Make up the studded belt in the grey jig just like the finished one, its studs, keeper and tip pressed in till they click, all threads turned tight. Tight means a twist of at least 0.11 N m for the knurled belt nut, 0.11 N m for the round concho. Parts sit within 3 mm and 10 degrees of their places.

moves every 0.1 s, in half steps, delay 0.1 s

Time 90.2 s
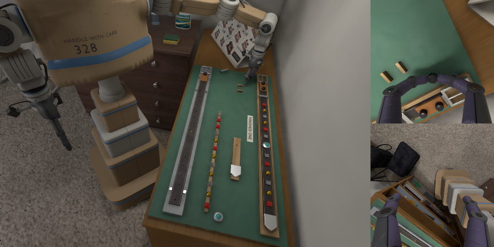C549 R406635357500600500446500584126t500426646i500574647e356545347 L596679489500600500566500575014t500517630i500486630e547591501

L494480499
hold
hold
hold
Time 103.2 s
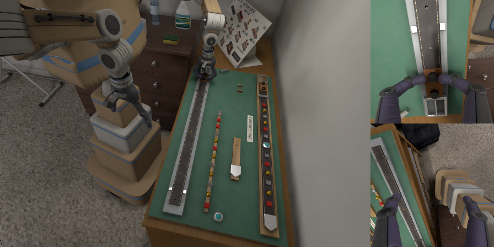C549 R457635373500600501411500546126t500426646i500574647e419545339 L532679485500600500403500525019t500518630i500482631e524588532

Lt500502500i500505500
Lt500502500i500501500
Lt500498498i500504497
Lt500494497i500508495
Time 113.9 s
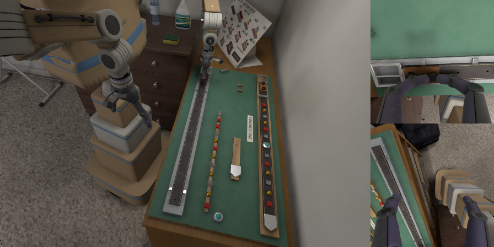C549 R457635373500600501411500546126t500426646i500574647e419545339 L532678485500600500480500402012t500516630i500487631e525576528

L498498500500608500500
L498498500500608500500
L498498500500600500500
L498498500500562500500
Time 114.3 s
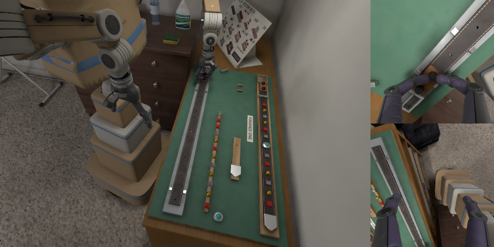C549 R457635373500600501411500546126t500426646i500574647e419545339 L532678485500600500410500456012t500516630i500487631e525576528

L498498500500524500500
hold
hold
L498496500500494500500t500494497i500510495
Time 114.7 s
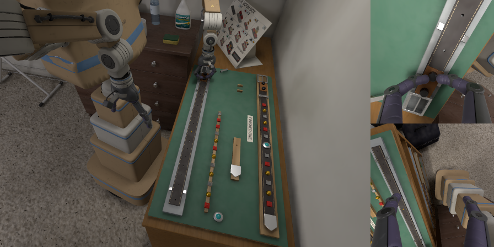C549 R457635373500600501411500546126t500426646i500574647e419545339 L532678485500600500404500474012t500516630i500487631e525575527

L498496500500482500500t500498499i500503499
L498496500500446498500t500501500i500499500
L496496503500410498500t500504500i500497500
L496498503500394500500t500506500i500494500
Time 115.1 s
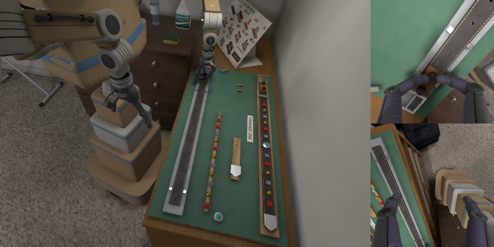C549 R457635373500600501411500546126t500426646i500574647e419545339 L532678485500600500415500447013t500516630i500486631e525576528

L498498502500394500500t500504500i500493500
L498498500500392500500i500495500
L496498501500394500500i500498500
L496498501500392500500
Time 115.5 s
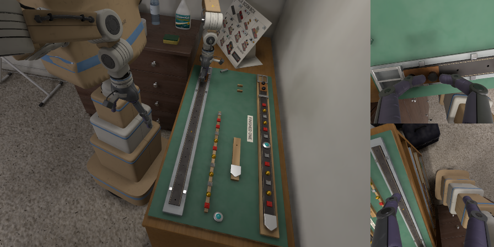C549 R457635373500600501411500546126t500426646i500574647e419545339 L532678485500600500479500402025t500521630i500480631e525579530

L496496501500392500500e500506500
L496496501500392500500
L498496498500392500500
L498498500500390500500
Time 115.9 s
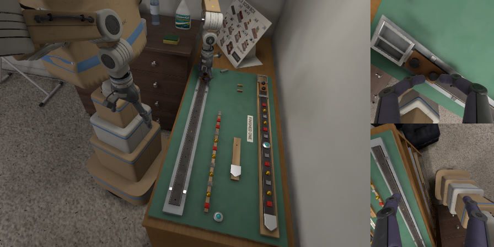C549 R457635373500600501411500546126t500426646i500574647e419545339 L531678485500600500556500417025t500521630i500480631e525582531

L498498500500390500500
L498498500500394500500
L496498499500394500500
L498498498500394500500e500508498
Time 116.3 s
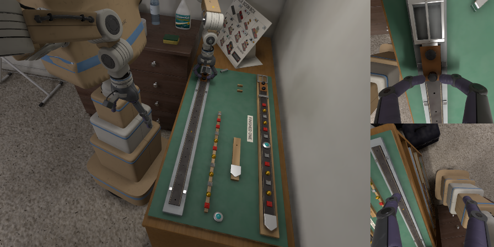C549 R457635373500600501411500546126t500426646i500574647e419545339 L531678485500600500597500476025t500521630i500480631e525585532

L498498500500394500500e501492496
L498496500500394500500
L498496498500394500500
L498498498500392500500e501496494
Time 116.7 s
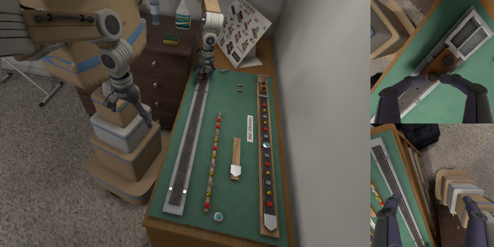C549 R457635373500600501411500546126t500426646i500574647e419545339 L531678484500600500579500562025t500521630i500480631e525586532

L498498500500392500500
L500496500500394500500
L500498500500392500500e500500498
L498498502500390500500e501494494
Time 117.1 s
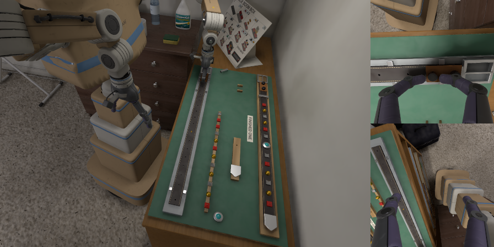C549 R457635373500600501411500546126t500426646i500574647e419545339 L532678484500600500509500600025t500521630i500480631e525586532

L498496500500392500500
L498498500498392500500e500504500
L498498502500394500500e501496496
L498498502500392500500
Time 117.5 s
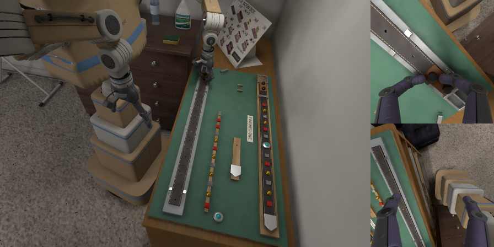C549 R457635373500600501411500546126t500426646i500574647e419545339 L532678484500600500434500575025t500521630i500480631e525586532

L498498500500398500500e500508498
L498498502500440500500
L498498500500480500500
hold
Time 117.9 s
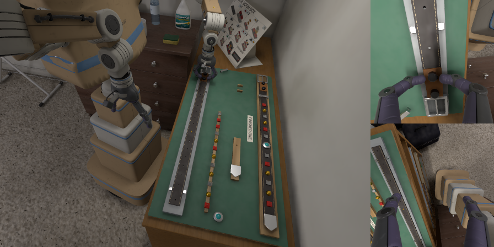C549 R457635373500600501411500546126t500426646i500574647e419545339 L532678485500600500403500526025t500521630i500480631e524587532

hold
Lt500494500i500506500
hold
hold
Lt500502500i500506500
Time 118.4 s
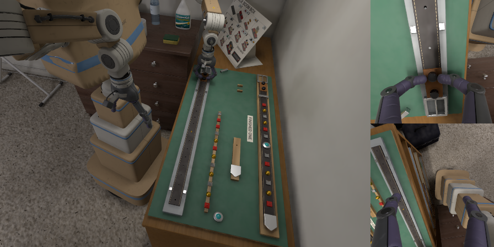C549 R457635373500600501411500546126t500426646i500574647e419545339 L532679485500600500403500526017t500517630i500483631e524587532

Li500502499
Lt500499498i500505497
L498498500500506500500
L496498501500544498500t500496499i500506497
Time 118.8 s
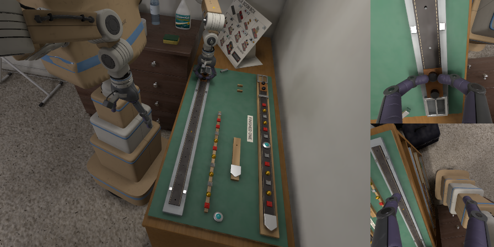C549 R457635373500600501411500546126t500426646i500574647e419545339 L532679484500600500403500526015t500518630i500486631e524587532

L496496501500586498500i500505498
L496498501500604500500e503486491
L496498501500610500500
L496498501500610500500
